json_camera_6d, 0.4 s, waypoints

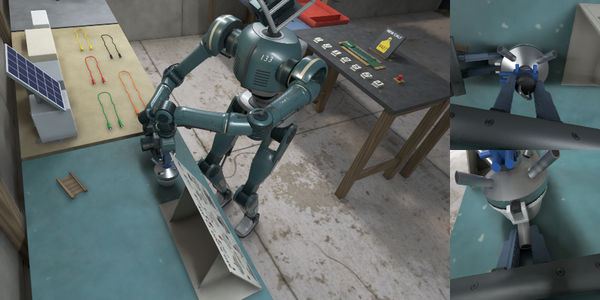R -259 58 1282, 31 94 -14, -89 23 -39, 18. L -215 26 1161, -12 71 70, 26 70 -67, 29. Base. Camera 983, 12 -71 -70
{"right": {"position": [-0.259, 0.058, 1.282], "rotation": [0.339, -0.241, -0.909, -0.890, 0.232, -0.393], "gripper": 0.018}, "left": {"position": [-0.215, 0.026, 1.161], "rotation": [0.957, -0.105, 0.270, 0.264, 0.698, -0.666], "gripper": 0.029}, "base": [0.000, 0.000, 0.000]}

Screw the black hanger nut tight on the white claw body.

{"right": {"position": [-0.259, 0.058, 1.281], "rotation": [0.337, -0.241, -0.910, -0.892, 0.230, -0.391], "gripper": 0.008}, "left": {"position": [-0.214, 0.027, 1.162], "rotation": [0.980, -0.030, 0.197, 0.160, 0.705, -0.691], "gripper": 0.024}, "base": [0.000, 0.000, 0.000]}
